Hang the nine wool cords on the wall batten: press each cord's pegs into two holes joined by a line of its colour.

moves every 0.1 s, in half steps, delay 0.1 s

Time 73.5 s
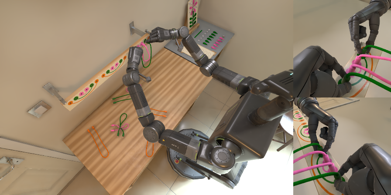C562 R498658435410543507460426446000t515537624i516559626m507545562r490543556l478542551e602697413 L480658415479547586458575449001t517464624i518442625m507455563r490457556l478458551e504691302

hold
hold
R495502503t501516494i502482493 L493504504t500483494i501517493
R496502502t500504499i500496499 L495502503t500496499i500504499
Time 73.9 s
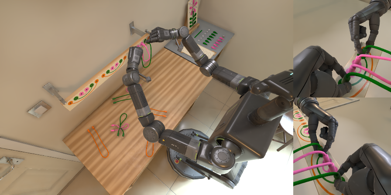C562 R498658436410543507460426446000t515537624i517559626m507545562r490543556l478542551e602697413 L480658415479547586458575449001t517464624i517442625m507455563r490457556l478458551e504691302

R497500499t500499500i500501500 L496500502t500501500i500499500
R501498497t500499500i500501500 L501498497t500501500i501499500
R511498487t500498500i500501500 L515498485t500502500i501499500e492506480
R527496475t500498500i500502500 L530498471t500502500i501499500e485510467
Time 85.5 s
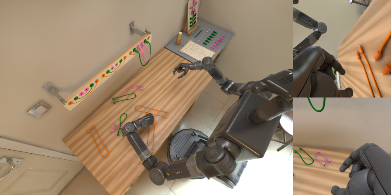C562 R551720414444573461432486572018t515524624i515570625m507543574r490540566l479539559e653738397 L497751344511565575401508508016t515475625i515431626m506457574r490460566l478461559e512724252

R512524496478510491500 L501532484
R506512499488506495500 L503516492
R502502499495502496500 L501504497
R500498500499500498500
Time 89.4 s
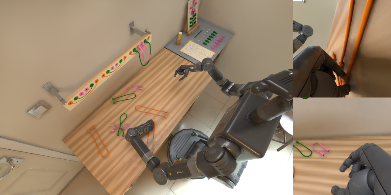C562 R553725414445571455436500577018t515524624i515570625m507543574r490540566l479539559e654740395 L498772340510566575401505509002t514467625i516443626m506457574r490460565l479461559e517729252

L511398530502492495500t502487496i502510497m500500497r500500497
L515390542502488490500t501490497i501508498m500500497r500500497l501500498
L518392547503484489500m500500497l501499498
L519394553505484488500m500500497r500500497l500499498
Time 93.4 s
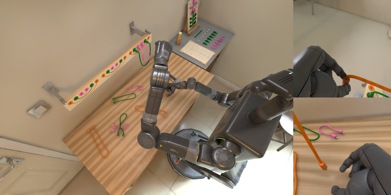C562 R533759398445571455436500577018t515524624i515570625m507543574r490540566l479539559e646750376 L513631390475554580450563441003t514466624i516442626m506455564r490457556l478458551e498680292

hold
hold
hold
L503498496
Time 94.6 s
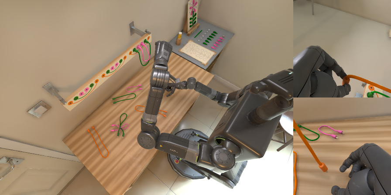C562 R533759398445571455436500577018t515524624i515570625m507543574r490540566l479539559e646750376 L513631390475554580450564441003t514466624i516442626m506455564r490457556l478458551e498680292

hold
hold
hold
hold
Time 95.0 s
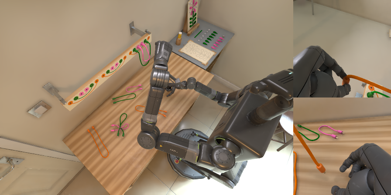C562 R533759398445571455436500577018t515524624i515570625m507543574r490540566l479539559e646750376 L513631390475554580450564441003t514466624i516442626m506455564r490457556l478458551e498680292

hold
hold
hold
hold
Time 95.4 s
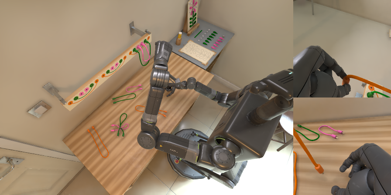C562 R533759398445571455436500577018t515524624i515570625m507543574r490540566l479539559e646750376 L513631390475554580450564442003t514466624i516442626m506455564r490457556l478458551e498680292

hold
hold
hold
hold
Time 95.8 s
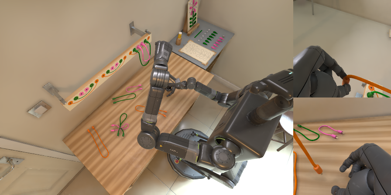C562 R533759398445571455436500577018t515524624i515570625m507543574r490540566l479539559e646750376 L513631390475554580450564442003t514466624i516442626m506455564r490457556l478458551e498680292

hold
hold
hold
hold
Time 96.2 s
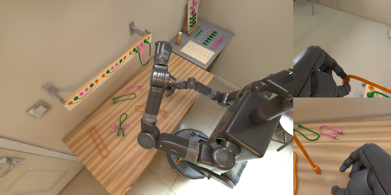C562 R533759398445571455436500577018t515524624i515570625m507543574r490540566l479539559e646750376 L513631390475554580450564442003t514466624i516442626m506455564r490457556l478458551e498680292

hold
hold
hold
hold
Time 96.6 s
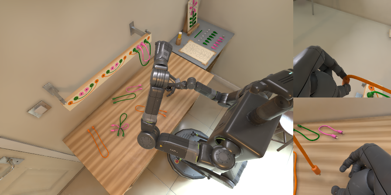C562 R533759398445571455436500577018t515524624i515570625m507543574r490540566l479539559e646750376 L513631390475554580450564442003t514466624i516442626m506455564r490457556l478458551e498680292

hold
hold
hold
R481498485503500501500
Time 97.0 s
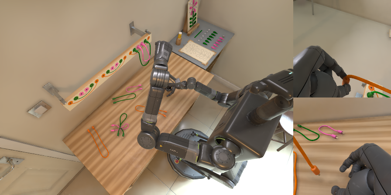C562 R533759398445571455436500577018t515524624i515570625m507543574r490540566l479539559e646750376 L513631390475554580450564442003t514466624i516442626m506455564r490457556l478458551e498680292

R460498471506500499500e469502496
R446496461508500498500e463496510
R445496463508500498500e465490523
R455496469507500501500e471490517
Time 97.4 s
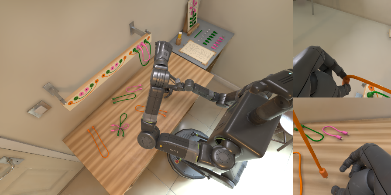C562 R526759393446573457436498577018t515524624i515570625m507543574r490540566l479539559e641750376 L513631390475554580450564441003t514466624i516442626m506455564r490457556l478458551e498680292

R470498477506500499500e478492509
R486498487504500500500e488496504
hold
hold
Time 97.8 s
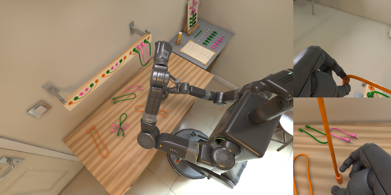C562 R519759389446575461436495577018t515524624i515570625m507543574r490540566l479539559e636748379 L513631390475554580450564442003t514466624i516442626m506455564r490457556l478458551e498680292

R502498499
hold
hold
hold
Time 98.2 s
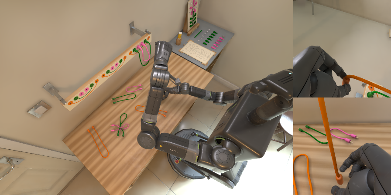C562 R519759389446575461436495577018t515524624i515570625m507543574r490540566l479539559e636748379 L513631390475554580450564441003t514466624i516442626m506455564r490457556l478458551e498680292

hold
hold
hold
hold
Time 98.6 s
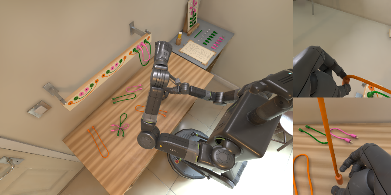C562 R519759389446575461436495577018t515524624i515570625m507543574r490540566l479539559e636748378 L513631390475554580450564442003t514466624i516442626m506455564r490457556l478458551e498680292

hold
hold
R500500500494500497500t500503500i500497500
R499500503488500495500t500504500i500496500
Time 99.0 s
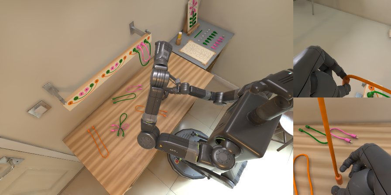C562 R519759389446575461436495577018t515524624i515570625m507543574r490540566l479539559e636748378 L513631390475554580450564442003t514466624i516442626m506455564r490457556l478458551e498680292

R499500503490500494500t500504500i500496500
Rt500504500i500496500
Rt500504500i500496500
Rt500504500i500496500
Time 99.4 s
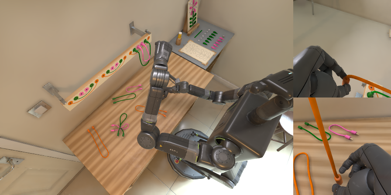C562 R519759389449574456436501577011t515528624i515566625m507543574r490540566l479539559e634747380 L513631390475554580450564441003t514466624i516442626m506455564r490457556l478458551e498680292

Rt500504500i501495500
Rt500504500i501495500
Rt500504500i501495500
R502498499t500504500i500495500
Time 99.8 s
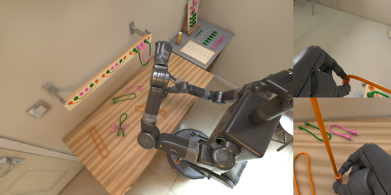C562 R519759389449574456436501577004t515533624i516561625m507543574r490540566l479539559e634747380 L513631390475554580450564442003t514466624i516442626m506455564r490457556l478458551e498680292

Rt500503499i500497499
Rt501508497i501492497m500500497r500500498l500500498
Rt501513495i502487495r500500497
Rt501514495i502487495m500500497l501500497
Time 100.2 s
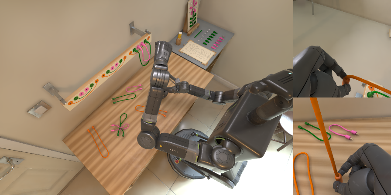C562 R519759389449574456436501577002t515534624i516559625m507544574r490540566l479539559e634747380 L513631390475554580450564442003t514466624i516442626m506455564r490457556l478458551e498680292

Ri502487495m500500497r500500497
R502486504506498503500m500500497r500500497l501501498 L500500500499500498500
R499464512515492508500m500500497l500500498 L493504504501500497500
R498438522524488512500m500500497r500500497l500500498 L485508506
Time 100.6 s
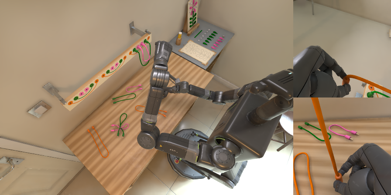C562 R519759389449574457436500577001t515535624i516558625m507544570r490540562l479539556e634747380 L513631390475554580450564441003t514466624i516442626m506455564r490457556l478458551e498680292

R495418530530484514500 L480510508502500499500
R496406536533482516500m500500497r500501497l500501498 L477512508504500498500
R496402536535482516500 L475512508
R496404536532484515500m500500497l500501498 L475512508504500498500
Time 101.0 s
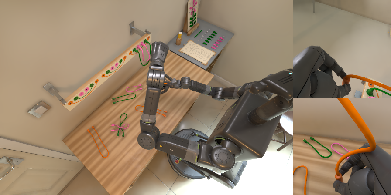C562 R518747394446576465430482570001t515535624i516558625m507544567r491540559l479540554e634743388 L510633392476554581451565442003t514466624i516442626m506455564r490457556l478458551e498682292

R494402537532484515500m500500497r499501498 L475514508
R494402537533482516500 L475514508503500496500
R496404536533482516500 L475512508
R497404538535482516500m500501499r500502499l500501499 L476514510503500496500
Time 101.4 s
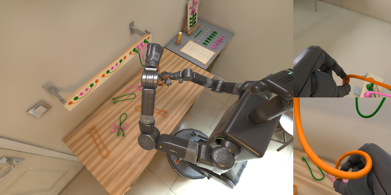C562 R516725403440577478426458552001t515535624i516558625m507544563r490541557l479541552e633735400 L504637394477552582452567444003t514466624i516442626m506455564r490457556l478458551e498685291

R497402538535482516500 L476512510
R496404536532484515500 L475512508504500498500
R496404536532484515500 L475512508
R496404536532482515500 L475514508504500498500
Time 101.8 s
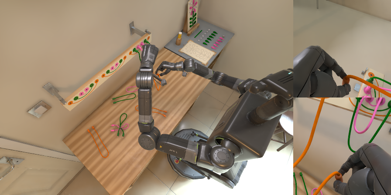C562 R515706411434574488426440530002t515535624i516558625m507545562r490543556l478542551e632724411 L498640396478552583453569445003t514466624i516442626m506455564r490457556l478458551e499687292

R497402538533482516500 L475512508
R497404538533482516500 L475514508503500496500
R496406536533484516500 L475512508
R494404537533484516500 L475514508504500498500
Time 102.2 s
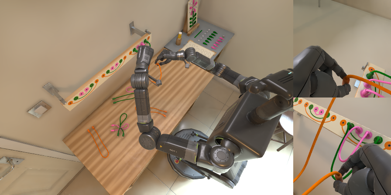C562 R513687419428569496431428506002t515535624i516558625m507545562r490543556l478542551e632711420 L493643398479550584454570446003t514466624i516442626m506455564r490457556l478458551e499689293

R494404537533482516500 L474512507504498498500
R497404538535482516500 L474514507
R496404536535482516500 L474512507503500496500
R496410531535484516500 L477510508
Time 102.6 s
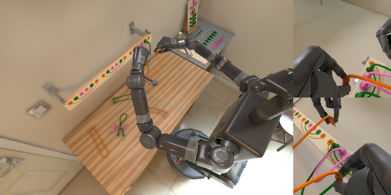C562 R511668428420560502440422481002t515535624i516558625m507545562r490543556l478542551e628699424 L487646400479549585455572447003t514466624i516442626m506455564r490457556l478458551e500691294

R496420527535484516500 L479510507504500498500
R498438522532484515500 L484506504
R499456516526486511500 L489504501502500499500
R500472509518492509500 L495500498502500499500
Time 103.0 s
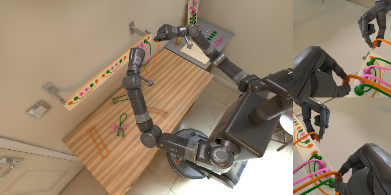C562 R510652434414551505452424457002t515535624i516558625m507545562r490543556l478542551e620692424 L483648402480548585456574448003t514466624i516442626m506455564r490457556l478458551e501692295

R501486502509496504500 L497500499
hold
hold
hold
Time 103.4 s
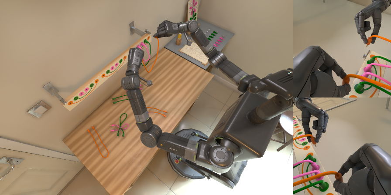C562 R510648436412547505457426449002t515535624i516558625m507545562r490543556l478542551e617690423 L482649403480548586457574449003t514466624i516442626m506455564r490457556l478458551e501693295

hold
hold
hold
hold
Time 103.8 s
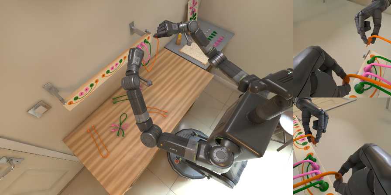C562 R510648436412547505457425449002t515535624i516558625m507545562r490543556l478542551e617690423 L482649403480548586457574449003t514466624i516442626m506455564r490457556l478458551e501693296

hold
hold
R502502499 L503500496
R500516500 L501514497501498502500
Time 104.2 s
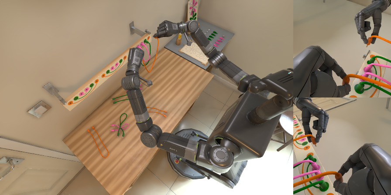C562 R510648436412547505457425449002t515535624i516558625m507545562r490543556l478542551e617690423 L482649403480548586457574449003t514466624i516442626m506455564r490457556l478458551e501693295

R496532502500502500500 L499530498504496503500
R489540506 L493542504505494504500
R483538511503502501500 L487538509505494504500
R482524514 L486524512503496505500
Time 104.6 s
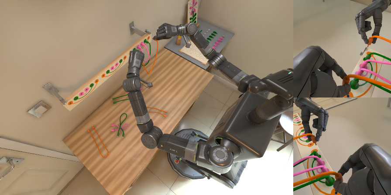C562 R509654437412547506457426449002t515535624i516558625m507545562r490543556l478542551e617693423 L481654403478546586457574449003t514466624i516442626m506455564r490457556l478458551e502697294

R484510513 L488508511502496504500
L495498507
hold
hold
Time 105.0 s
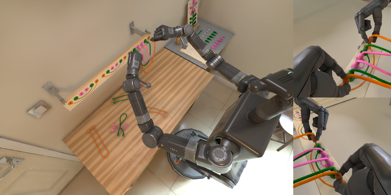C562 R505658439412547507457426449002t515535624i516558625m507545562r490543556l478542551e615694421 L478657406474544586456574449003t514466624i516442626m506455564r490457556l478458551e503699296

hold
hold
hold
hold
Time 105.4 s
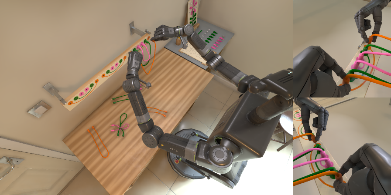C562 R506658439412547507457426449002t515535624i516558625m507545562r490543556l478542551e615694421 L478657406474544586456574449003t514466624i516442626m506455564r490457556l478458551e503699296

L500496496
hold
hold
hold
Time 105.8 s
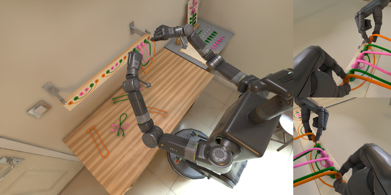C562 R506658439412547507457426449002t515535624i516558625m507545562r490543556l478542551e615694421 L478657406474544586456574449003t514466624i516442626m506455564r490457556l478458551e503698296

hold
hold
R498498501 L498496501
R497496504 L496496502
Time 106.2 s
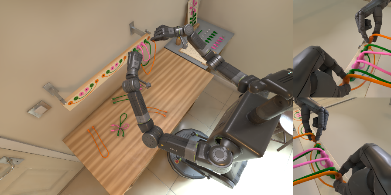C562 R506658439412547507457426449002t515535624i516558625m507545562r490543556l478542551e615694421 L478657406474544586456574449003t514466624i516442626m506455564r490457556l478458551e503698296

R496496505 L495496503
R495496503 L495498503
R496498500 L496498502
R497496499 L498498501
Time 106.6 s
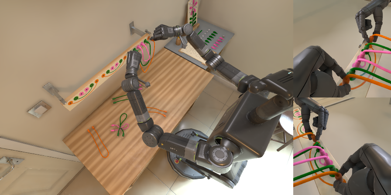C562 R504658441412547507457426449002t515535624i516558625m507545562r490543556l478542551e613693421 L477657407474544586456574449003t514466624i516442626m506455564r490457556l478458551e504698297

hold
hold
R500498500
hold
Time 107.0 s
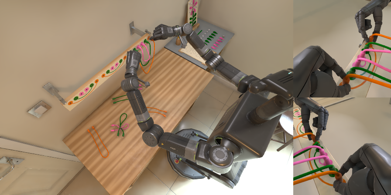C562 R504657441412547507457426449002t516535624i516558625m507545562r490543556l478542551e613693421 L476657407474544586456574449003t514466624i516442626m506455564r490457556l478458551e504697297

hold
R499498498
Rt501515495i503485495 Lt501489497
Rt502523491i504478490m500500501 L499498498t501486496i502512496
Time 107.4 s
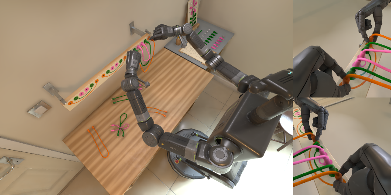C562 R504657441412547507457426449002t516535624i516558625m507545562r490543556l478542551e613692421 L476657407474544586456574449003t514466624i516442626m506455564r490457556l478458551e504697297

Rt502525490i505476489 L497498499i502513496m500500499
R497500499i503476489 L496498500
R495500503 L496500502t501484494i503515494
R492502506 L493500504t501481493i503518493
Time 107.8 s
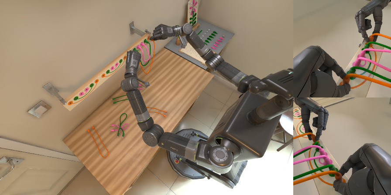C562 R504657441412547507457426449001t516535624i516558625m507545563r490543556l478542551e612692421 L476657407474544586456574449002t514466624i516442626m506455563r490457556l478458551e504697298

R488502508 L488502508t502479492i504521492r500499499
R487504509 L487502509t502477491i504523490
R487504509 L487502509t502475489i502526488
R491502509500502500500 L494500505t507474489
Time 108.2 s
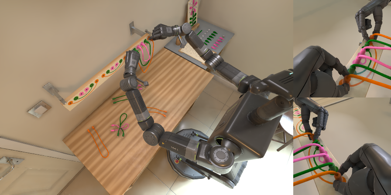C562 R502658442412547507457426449001t516535624i518558625m507545563r490543556l478542551e611691420 L474658408474544586456574449000t511464623i524444626m506455563r490457556l478458551e504696299

L495500503t510475490i502526488
Lt511475490
hold
hold
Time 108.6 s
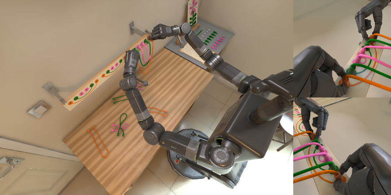C562 R502658442412546507457426449001t516535624i518558625m507545563r490543556l478542551e610691420 L474658408474544586456574449000t509464623i517444626m506455563r490457556l478458551e504696300

Lt511474489i504525488
Rt502523490i502477489m500500499 Lt511475490i503524489
R496502505t501512496i501489496 Lt505488497i501512496
R496500502t500499500i499500500m500500501 L496500502t499500500i501500500
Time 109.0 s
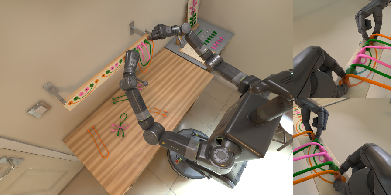C562 R502658442412546507457426449001t516536624i518558625m507545563r490543556l478542551e610691420 L474657409474544586456574449000t510464623i517443626m506455563r490457556l478458551e504696300

R498500501i499501500m500500501 L500500500t499501500i499499500
R499498498t499498500i499501500 L502500499t500501500i500498500
R510498488t500498500i500501500 L510500493t500502500i500499500
R526496475t500498500i500502500e531516511 L524500481t500504500i500498500
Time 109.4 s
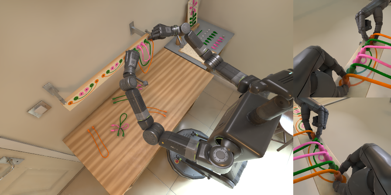C562 R501658443412547507457426449004t516534624i518560626m507545564r490543556l478542551e610691420 L474657409474544586456574449003t510466624i517441627m506455563r490457556l478458551e504696299

R542496464e548524514 L539498466t502506500i499494499m500499503r500500503l500501503
R556498455t500499500i500501500m500500501r500499501l500499501e557530513 L549496452t504503500i499495498m500500505r500502506
R552504462t499499500i498501500m500499505r500499502e549530508 L541502454500502500500i499497499m500501508r500501504l501502506
R536512483500498500500t499499500m500498507r500498506l501498505e531520504 L518514466498506496500t503499501i499500500m500501505r500502505
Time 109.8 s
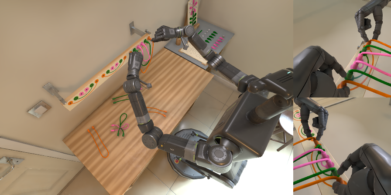C562 R508658437412547508456426449007t516532624i518562626m507545564r490543556l478542551e619696423 L480658403474544586456574449011t512471624i516436626m506455565r490457559l478459553e503700293

R517514502499496498500i498501500m499499507r500499504l501499504 L495516482496508493500r500501504l500500503
R502512512m499500505r500497505l501498504 L484512495494508492500m500500502r500502503l500500502
R491506514497498499500r500498503l501498503 L482506505m500500502r500500502l500500502
R487500514m500500502r500499503 L485500510m500500502r500500502
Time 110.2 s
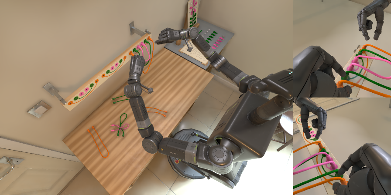C562 R513661436412547506457426449007t515531624i516563626m506543571r490541561l479540555e623698423 L481661399479547586457574449009t514470625i515436626m506456570r490460564l478460558e503702290

R486496512m500500502r500500502l500500502 L486498512m500500502
R484496513 L486496512
R485496510r500501502 L487496509m500500502
R488496508l500501501 L488496506500500500500
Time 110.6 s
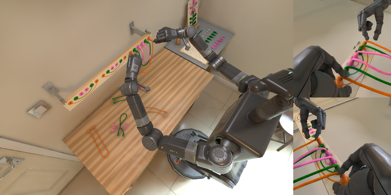C562 R510661439412547505457425449007t515531624i516563625m506543574r490539564l479538558e619697422 L478661402480548586457574449009t514470625i515437626m507456573r490460566l478460559e503700293

R489498513i499503500 L486498507
R486500516 L483500511
R482502518i498506501 L478502514
R479506520t500499500i497507502 L473506514i498497501
